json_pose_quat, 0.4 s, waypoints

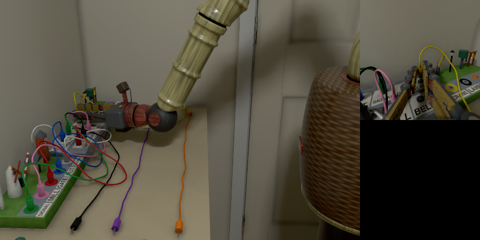R 831 -22 69, 96 -26 -10, -26 -97 1, 13. Base. Camera 343 902 433, 19 -91 -36, -98 -20 -1
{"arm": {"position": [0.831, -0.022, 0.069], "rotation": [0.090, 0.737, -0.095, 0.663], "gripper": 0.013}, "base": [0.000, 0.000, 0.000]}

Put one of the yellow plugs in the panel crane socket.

{"arm": {"position": [0.830, -0.023, 0.063], "gripper": 0.000}}
